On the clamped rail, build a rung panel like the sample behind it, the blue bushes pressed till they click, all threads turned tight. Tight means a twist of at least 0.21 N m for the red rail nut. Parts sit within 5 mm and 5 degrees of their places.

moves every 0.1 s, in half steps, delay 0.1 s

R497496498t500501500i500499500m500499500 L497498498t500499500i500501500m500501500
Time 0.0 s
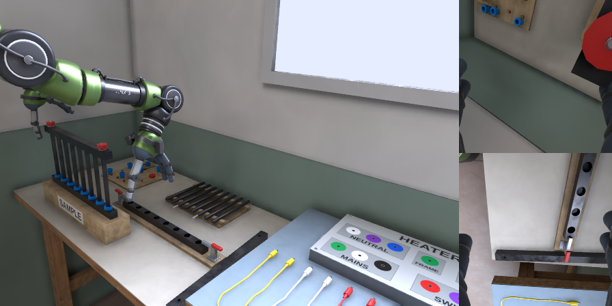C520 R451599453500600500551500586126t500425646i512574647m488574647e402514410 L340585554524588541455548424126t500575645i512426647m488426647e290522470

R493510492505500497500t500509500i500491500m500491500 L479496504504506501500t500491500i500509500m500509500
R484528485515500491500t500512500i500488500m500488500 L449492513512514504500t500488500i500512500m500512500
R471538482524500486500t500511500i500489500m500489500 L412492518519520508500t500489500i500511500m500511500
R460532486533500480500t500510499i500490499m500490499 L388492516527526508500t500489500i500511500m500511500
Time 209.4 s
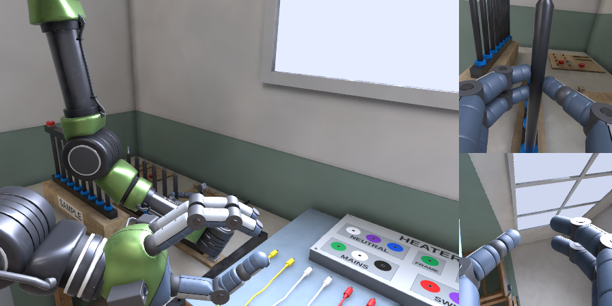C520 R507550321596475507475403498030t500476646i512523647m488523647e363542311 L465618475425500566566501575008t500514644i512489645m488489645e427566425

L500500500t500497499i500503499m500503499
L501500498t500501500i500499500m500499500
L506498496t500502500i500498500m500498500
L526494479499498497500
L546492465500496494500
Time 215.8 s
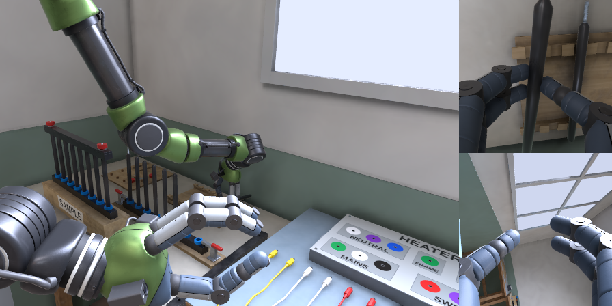C520 R507550321597475507475403498030t500476646i512523647m488523647e363542311 L501635502483598503435486575008t500512644i512487646m488487646e450559445

L483476469503528535500
L484478467503528535500
L482476466503528535500
L483476469505528534500
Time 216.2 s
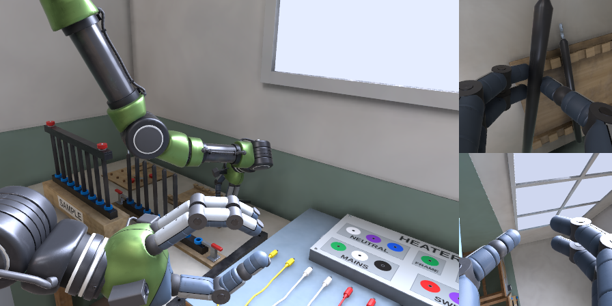C520 R507550321597475507475403498030t500476646i512523647m488523647e363542311 L497631496463592510454472584008t500512644i512487646m488487646e451559441

L483478469505528534500
L483478469503528535500
L481478468503528535500
L481478468503530535500
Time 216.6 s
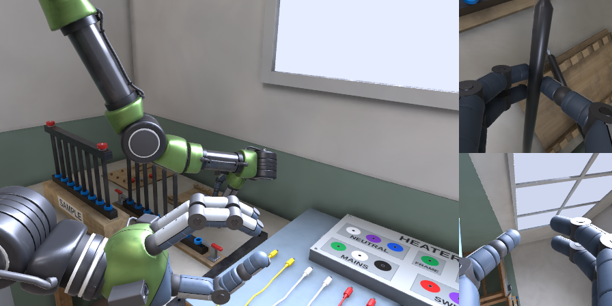C520 R507550321597475507475403498030t500476646i512523647m488523647e363542311 L494627491446582520477463590007t500512644i512487646m488487646e451560437

L482478466503530535500
L482478466503528535500
L481478468503528535500
L481478468503528533500
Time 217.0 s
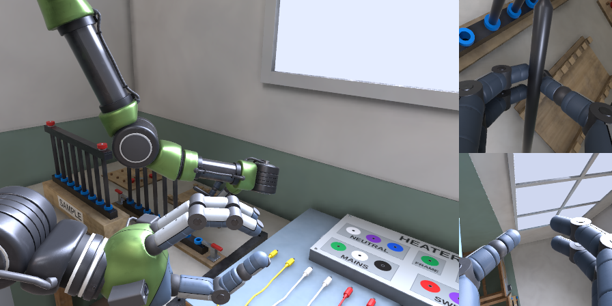C520 R507550321597475507475403498030t500476646i512523647m488523647e363542311 L491622486435568533502459591007t500512644i512487646m488487646e449561433

L481480468503528533500
L479480468505528535500t500480490i500520491m500519492
L479478468505528535500
L479478468503528535500
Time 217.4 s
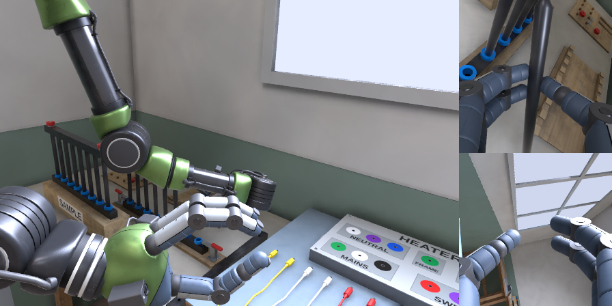C520 R507550321597475507475403498030t500476646i512523647m488523647e363542311 L488618480429552547528460587008t500512644i512487646m488487646e444563429

L481478468503528535500
L479480469503528535500
L479480469503528533500
L479480469503528533500
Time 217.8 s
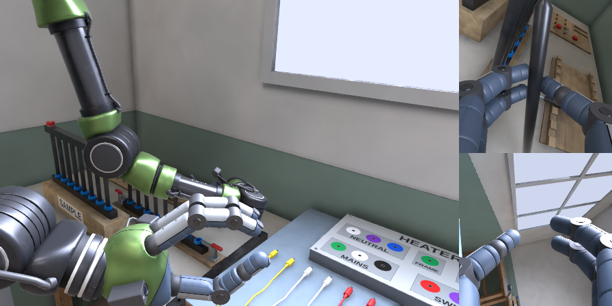C520 R507550321597475507475403498030t500476646i512523647m488523647e363542311 L484614475429535560551467580007t500512644i512487646m488487646e438565426

L479480468505528535500
L479480468505528535500
L479478469503528535500
L477478469503528535500
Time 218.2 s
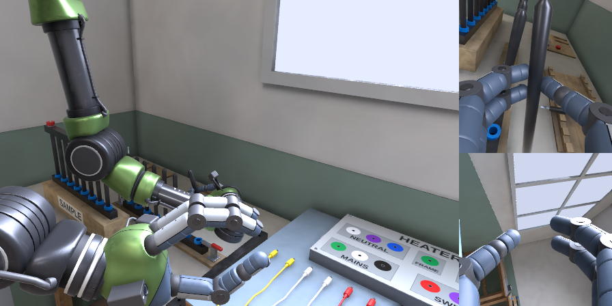C520 R507550321597475507475403498030t500476646i512523647m488523647e363542311 L481610469435519573570478568007t500512644i512487646m488487646e429566424

L477478469503528535500
L479480469503528533500
L478492478503524528500
L479510493503518522500
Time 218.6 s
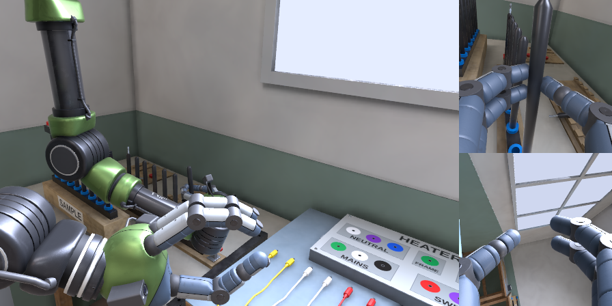C520 R507550321596475507475403498030t500476646i512523647m488523647e363542311 L478606464446505584584494554007t500512644i512487646m488487646e419567425

L484520503502510513500
hold
hold
Li500520490m500519490
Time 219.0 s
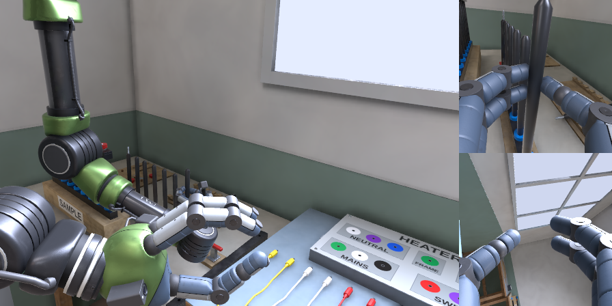C520 R507550321596475507475403498030t500476646i512523647m488523647e363542311 L475609464452500588588500548007t500512644i512487646m488487646e414567426

hold
hold
L499500502
L498502506
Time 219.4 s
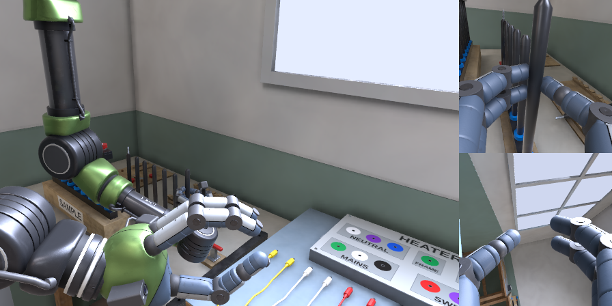C520 R507550321597475507475403498030t500476646i512523647m488523647e363542311 L475609464452500588588500548007t500512644i512488646m488487645e414567426

L497504509
L494504511501500498500
L494506511
L496508507
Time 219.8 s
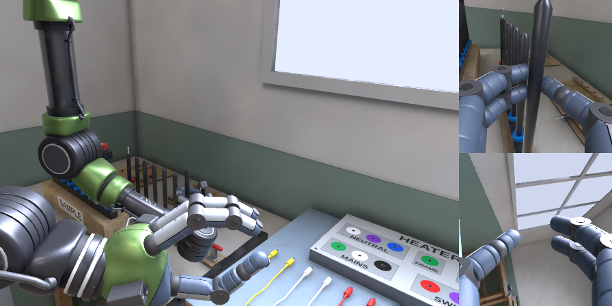C520 R507550321597475507475403498030t500476646i512523647m488523647e363542311 L475609466452500587587499548007t500512644i512488646m488487645e414567426

L497510503
L500512500
L500512500
L500514500
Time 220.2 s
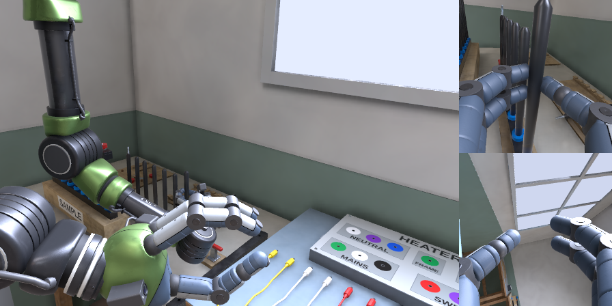C520 R507550321597475507475403498030t500476646i512523647m488523647e363542311 L474612466452500587587499548007t500512644i512488646m488487645e414567426

L500512500
L500514500
L498512499
L498512499
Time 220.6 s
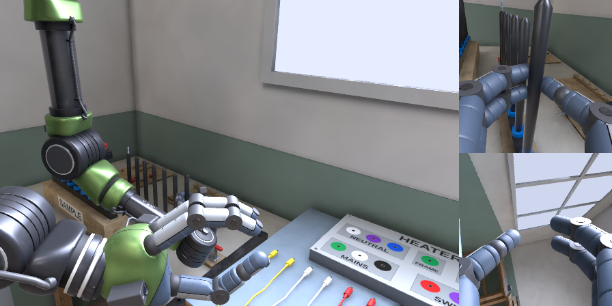C520 R507550321597475507475403498030t500476646i512523647m488523647e363542311 L475614466452500587587499548007t500512644i512488646m488487645e416567426

L498512499
L500514500
L500514500
L500514500
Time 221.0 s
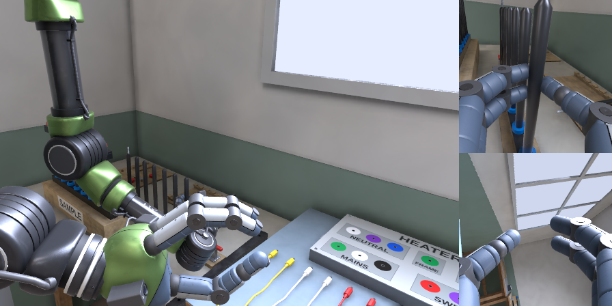C520 R507550321597475507475403498030t500476646i512523647m488523647e363542311 L474617466452500587587499548007t500512644i512488646m488487645e418567425

L500510500
hold
hold
hold
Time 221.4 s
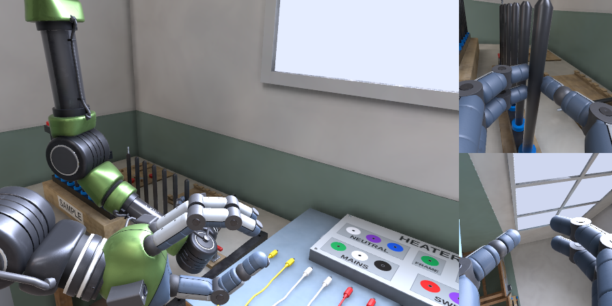C520 R507550321596475507475403498030t500476646i512523647m488523647e363542311 L475618466452500587587499548007t500512644i512488646m488487645e419567425

hold
L500504500t500488495i500513494m500512495
Lt500498499i500502499m500502499
L501504498t500501500i500499500m500499500
L503504492t500502500i500498500m500498500
L516498472
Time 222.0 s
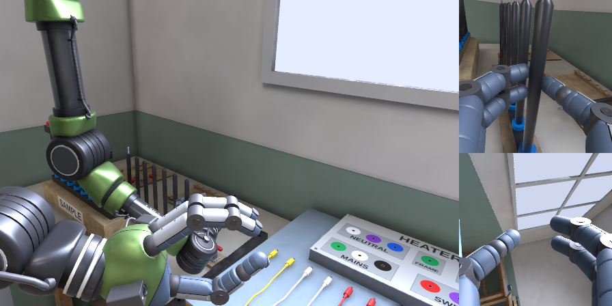C520 R507550321596475507475403498030t500476646i512523647m488523647e363542311 L475618466452500587587499548011t500514644i512486646m488486646e419567425

L531492454499496496500i500499500
L542492457496488486500i500498500
L544494477494480475500t500502500m500499500
L540496499492476468500t500503501i500498500m500498501
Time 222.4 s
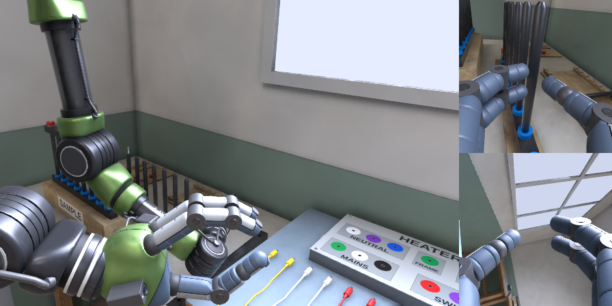C520 R507550321596475507475403498030t500476646i512523647m488523647e363542311 L480617459448503585585495552013t500515644i512484646m488485646e425566423

L537498515493474466500
L536498525495472465500t500502501m500498501
L536496529495472465500
L536494531497472465500
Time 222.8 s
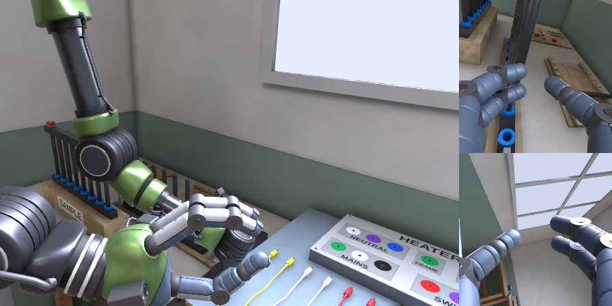C520 R507550321597475507475403498030t500476646i512523647m488523647e363542311 L487617462437519575573480566018t500518645i512483646m488483646e436565422

L537492534497472465500
L536492538499472466500
L532492541500472464500
L529494544500472464500
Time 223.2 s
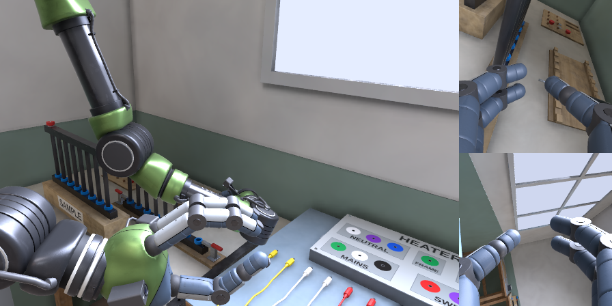C520 R507550321597475507475403498030t500476646i512523647m488523647e363542311 L494617468430534563554468578018t500518645i512483646m488483647e446562423

L526496547499472466500
L520500551499472466500
L517502555497472465500
L513506555497472465500
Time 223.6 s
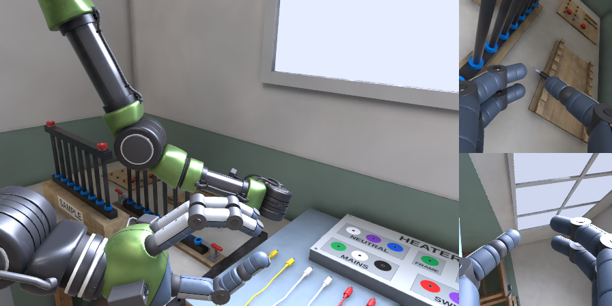C520 R507550321597475507475403498030t500476646i512523647m488523647e363542311 L498617476429550550531459585018t500518645i512483646m488483647e453560427

L508508558497472467500
L501512558497472467500
L497516558495472466500
L495518558495472465500
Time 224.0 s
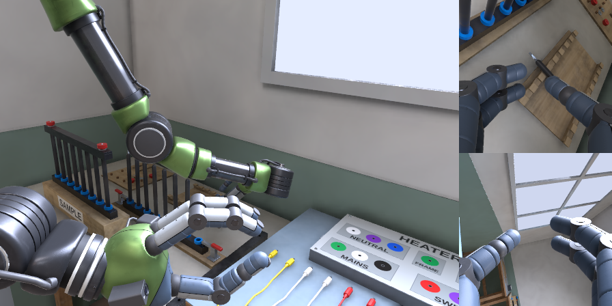C520 R507550321597475507475403498030t500476646i512523647m488523647e363542311 L500619486434566536506457590018t500518645i512483646m488483647e457558433

L491522556495470465500
L486524552495472466500
L484526552495472466500
L481530549493472466500
